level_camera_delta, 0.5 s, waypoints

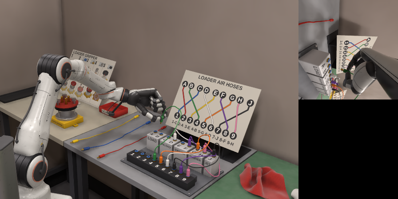R 81 717 1595, 71 43 -56, 64 -7 76, 0, tips 24 52 154, 27 79 156, 9 64 90, -14 60 80, -31 60 72. Base. Camera 890, 1 36 93, 100 -2 0

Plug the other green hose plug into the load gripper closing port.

R501540502491501502500t504524487i504478485m500500499r500501499l501500500 B500500500
